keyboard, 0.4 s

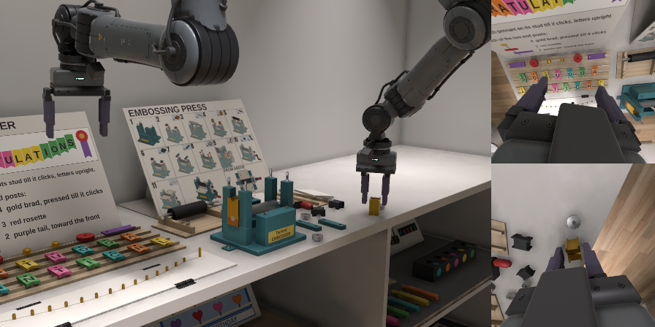R 332 372 1391, 0 100 0, 95 0 -32, 39. L -337 160 1120, -7 99 7, 88 3 46, 94. Base. Camera 413, 0 20 98, 100 -1 0

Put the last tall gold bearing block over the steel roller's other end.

R> x39
